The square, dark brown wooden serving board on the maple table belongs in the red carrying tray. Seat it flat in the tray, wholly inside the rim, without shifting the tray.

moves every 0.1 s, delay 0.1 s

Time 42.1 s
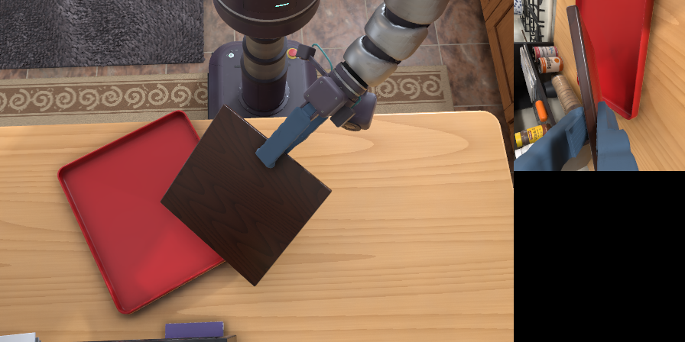C572 R495708318431555453539583541011e545609371

R445501491498512502500
R446502495498510502500e467507481
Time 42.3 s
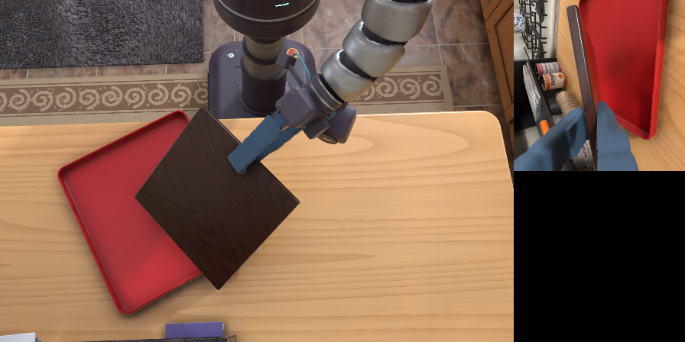C572 R483708316427555461543583537011e536610365

R446503499498510502500e468508483
R448503500498510501500e467507484
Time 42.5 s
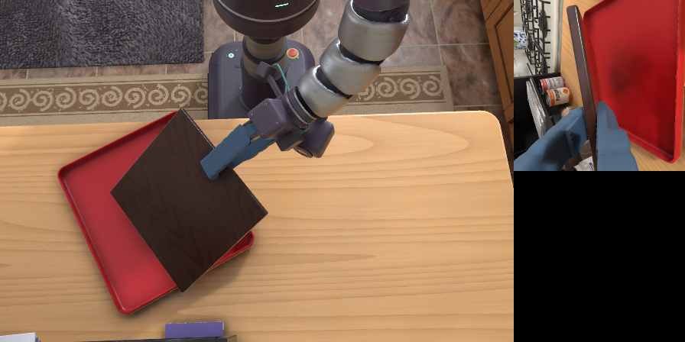C572 R471709315424555467545583533011e528612361

R458503500498508501500
R470502502498506502500
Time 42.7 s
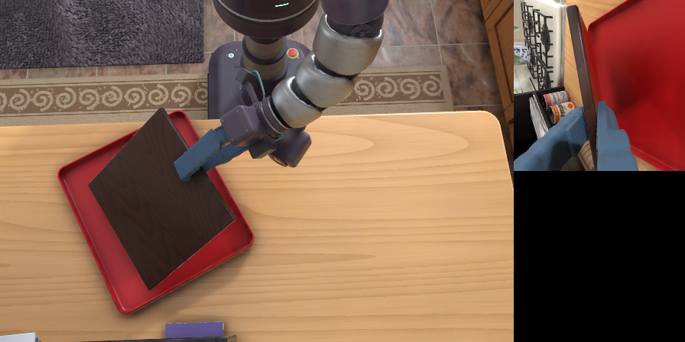C572 R460710315421556473548583529011e520613358

R486500502
hold
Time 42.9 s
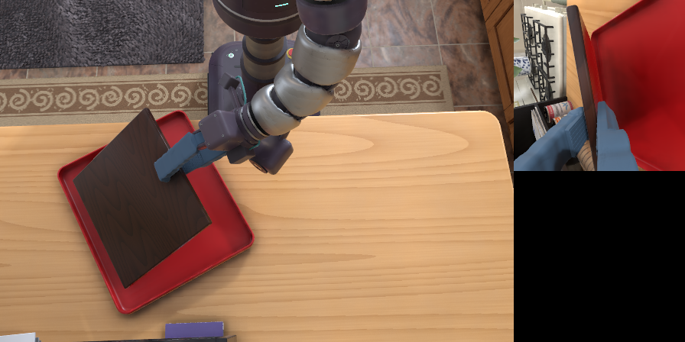C572 R454711315420555476549583527011e518614357

hold
hold
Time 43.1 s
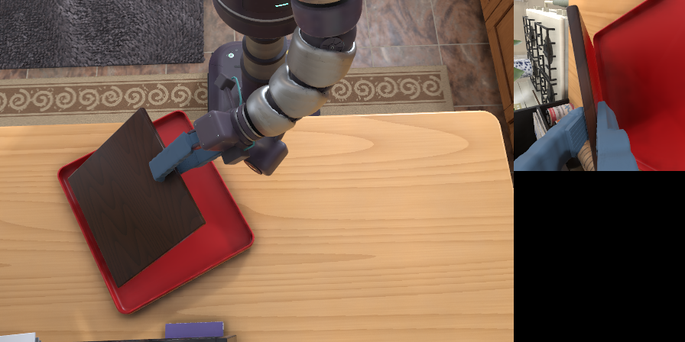C572 R454710315420555475549583527011e518614357

R501499500499500502500
R500499501
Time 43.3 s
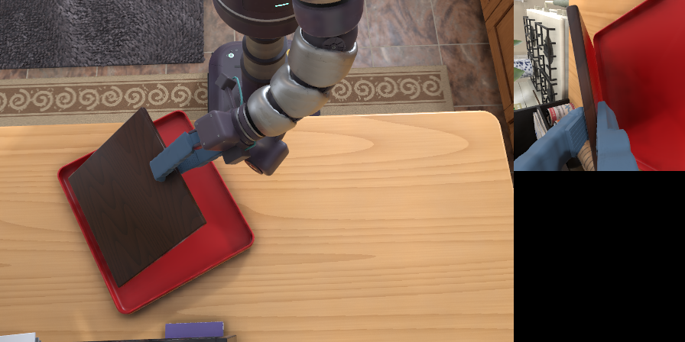C572 R454710315420555475548583527011e518614357

R500502501
R500507500
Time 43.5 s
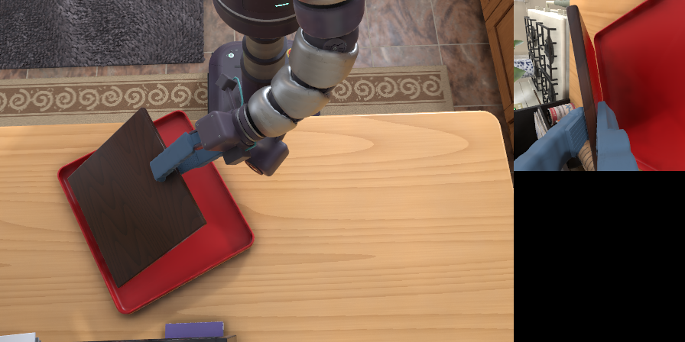C572 R454710315420554475548584527011e518615357

R501512499
R502516498
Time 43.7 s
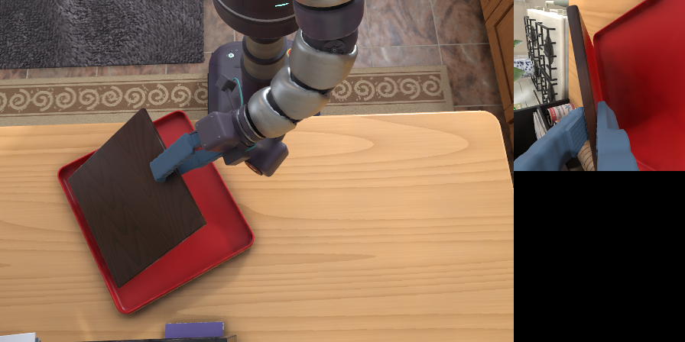C572 R454712315419554476548584527011e519617356

R502517498
R501515498
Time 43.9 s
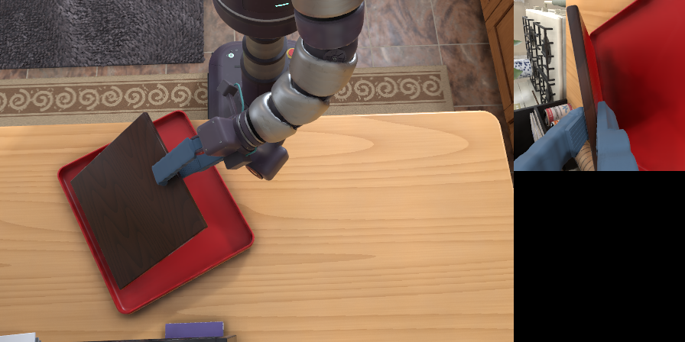C572 R454716314419554476548584527011e520621354

R500511499499500500515
R500505501
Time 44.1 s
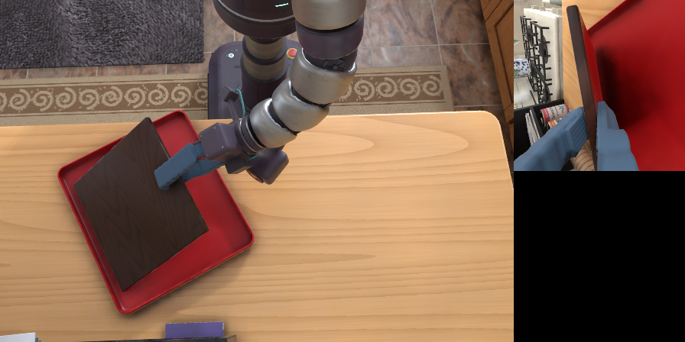C572 R454720313419554475548584527011e520623353

hold
hold
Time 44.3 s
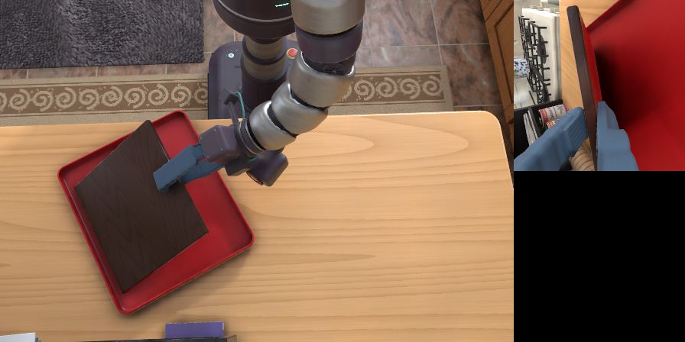C572 R454720313419554475548584526026e520624353

R501503502500500500505
R504509504501500499500
